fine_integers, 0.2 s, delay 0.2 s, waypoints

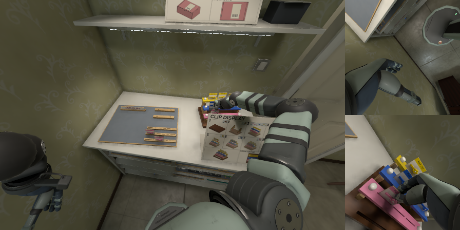R 523 -569 136, 5 -11 -99, 88 -47 10, 0, tips 12 33 104, 20 43 106, 5 44 105, -8 36 46. L 265 248 337, -71 44 -55, -62 0 79, 81, tips 13 10 103, 18 -89 104, 3 -90 105, -11 -90 102. Base. Head -26 47. Camera 125 -37 717, 61 -29 -73, -43 -90 0
52251,-56898,13623,25917,15501,-199,0,1240,3283,10419,2009,4278,10558,535,4445,10513,-838,3646,4639,26502,24804,33733,15746,-19713,-12805,8060,1262,1030,10331,1774,-8902,10426,337,-8951,10525,-1055,-9011,10210,0,0,0,-4492,8212

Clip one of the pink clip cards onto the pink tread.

52296,-56880,13379,25914,15506,-198,0,1349,4175,10110,1851,3726,10350,502,4100,10354,-836,3650,4631,26511,24867,33719,15764,-19734,-12794,8060,1262,1029,10332,1773,-8900,10427,337,-8949,10526,-1055,-9013,10209,-2,3,5,-4489,8211
